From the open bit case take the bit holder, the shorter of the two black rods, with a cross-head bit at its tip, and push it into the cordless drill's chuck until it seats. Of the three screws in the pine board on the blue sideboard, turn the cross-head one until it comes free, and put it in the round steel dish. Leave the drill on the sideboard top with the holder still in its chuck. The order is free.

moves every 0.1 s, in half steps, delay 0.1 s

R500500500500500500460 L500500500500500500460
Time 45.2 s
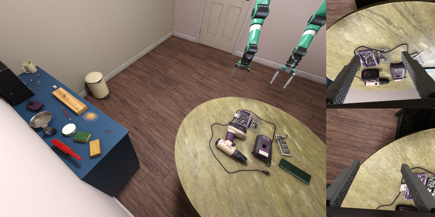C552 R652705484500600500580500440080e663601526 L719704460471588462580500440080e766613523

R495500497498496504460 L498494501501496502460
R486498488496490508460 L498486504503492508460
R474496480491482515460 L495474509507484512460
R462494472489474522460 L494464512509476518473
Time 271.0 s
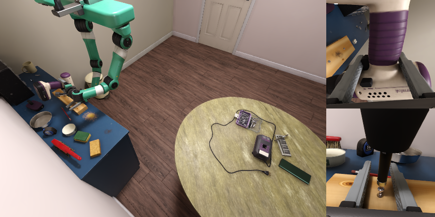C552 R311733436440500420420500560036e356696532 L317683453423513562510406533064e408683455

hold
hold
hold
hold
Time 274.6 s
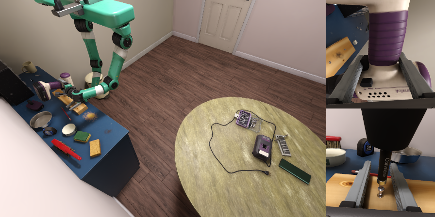C552 R311733436440500420420500560036e356696533 L317683452423514562509406533064e408683454

hold
hold
hold
hold
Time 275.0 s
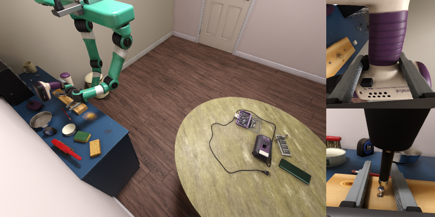C552 R311733436440500420420500560036e356696533 L317683452423514562510406533064e408683455

hold
hold
hold
hold
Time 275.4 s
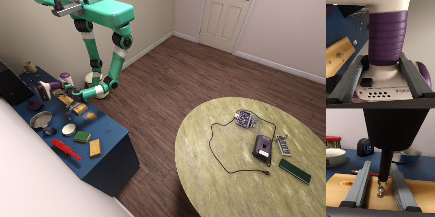C552 R311733436440500420420500560036e356696533 L317683452423514562510406533064e408683454

hold
hold
hold
hold
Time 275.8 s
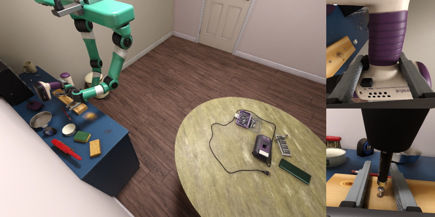C552 R311733436440500420420500560036e356696533 L317683452423514562510406533064e408683454

hold
hold
hold
hold
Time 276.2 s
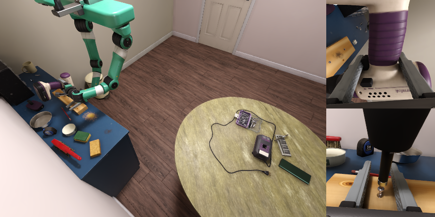C552 R311733436440500420420500560036e356696533 L317683452423514562510406533064e408683454

hold
hold
hold
hold
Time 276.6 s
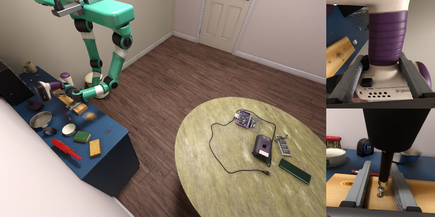C552 R311733436440500420420500560036e356696533 L317683452423514562510406533064e408683454

hold
hold
hold
hold
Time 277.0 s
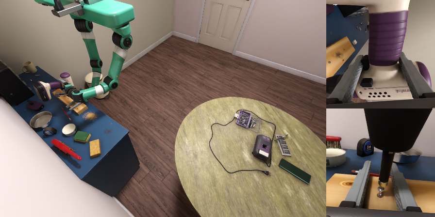C552 R311733436440500420420500560036e356696533 L317683452423514562510406533064e408683455

hold
hold
hold
hold
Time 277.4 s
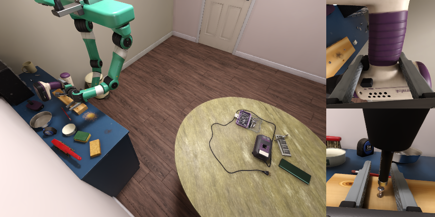C552 R311733436440500420420500560036e356696533 L317683452423514562510406533064e408683454

hold
hold
hold
hold
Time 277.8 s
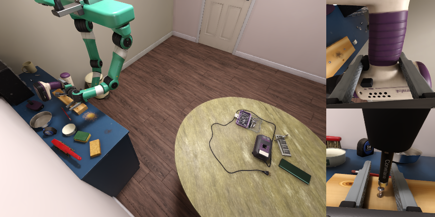C552 R311733436440500420420500560036e356696533 L317683452423513562510406533064e408683455

hold
hold
hold
hold
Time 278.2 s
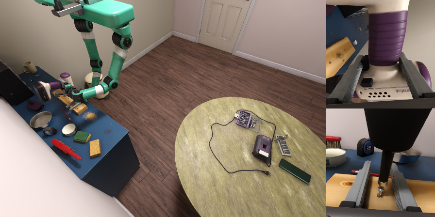C552 R311733436440500420420500560036e356696533 L317683452423514562510406533065e408683455

hold
hold
hold
hold
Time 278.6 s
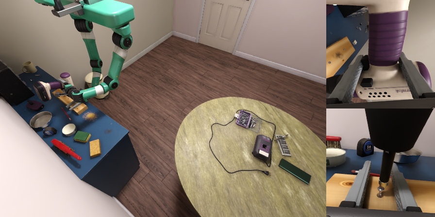C552 R311733436440500420420500560036e356696533 L317683452423514562510406533064e408683455

hold
hold
hold
hold
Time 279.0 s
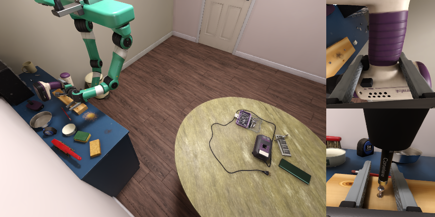C552 R311733436440500420420500560036e356696533 L317683452423514562509406533064e408683454

hold
hold
hold
hold
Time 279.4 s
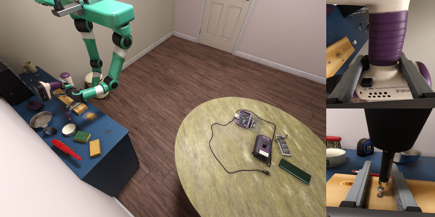C552 R311733436440500420420500560036e356696533 L317683452423514562510406533065e408683455

hold
hold
hold
hold
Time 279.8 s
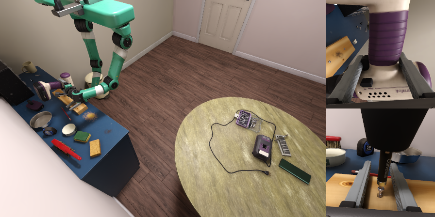C552 R311733436440500420420500560036e356696533 L317683452423514562510406533065e408683454

hold
hold
hold
hold
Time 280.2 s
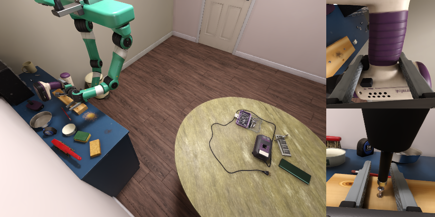C552 R311733436440500420420500560036e356696533 L317683452423514562510406533064e408683454

hold
hold
hold
hold
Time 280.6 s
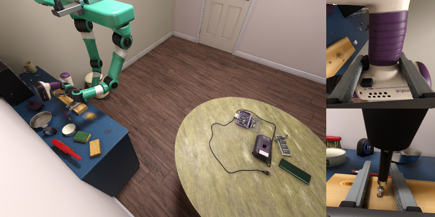C552 R311733436440500420420500560036e356696533 L317683452423514562510406533065e408683454

hold
hold
hold
hold
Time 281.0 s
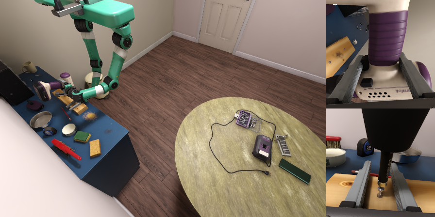C552 R311733436440500420420500560036e356696533 L317683452423513562510406533064e408683454

hold
hold
hold
hold
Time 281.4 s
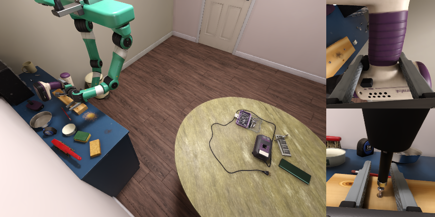C552 R311733436440500420420500560036e356696533 L317683452423514562510406533065e408683455

hold
hold
hold
hold
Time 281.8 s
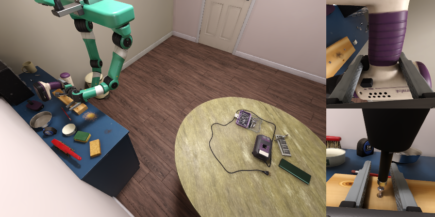C552 R311733436440500420420500560036e356696533 L317683452423514562510406533064e408683454

hold
hold
hold
hold
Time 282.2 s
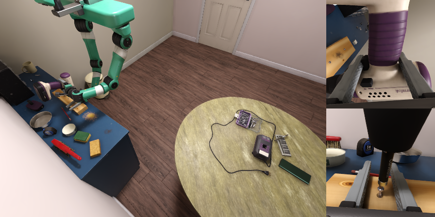C552 R311733436440500420420500560036e356696533 L317683452423514562510406533065e408683454

hold
hold
hold
hold
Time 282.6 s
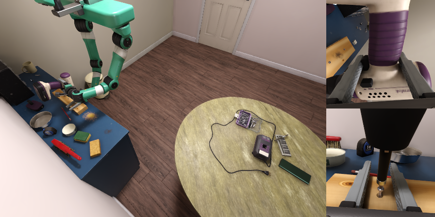C552 R311733436440500420420500560036e356696533 L317683452423513562510406533065e408683454

hold
hold
hold
hold
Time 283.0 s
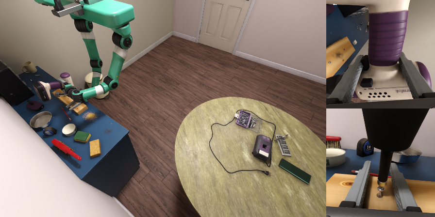C552 R311733436440500420420500560036e356696533 L317683452423514562510406533064e408683454

hold
hold
hold
hold
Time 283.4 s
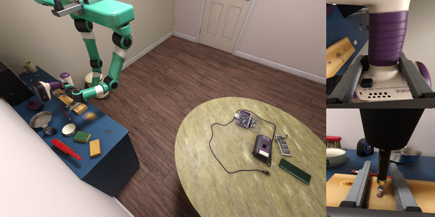C552 R311733436440500420420500560036e356696533 L317683452423514562510406533064e408683454

hold
hold
hold
hold
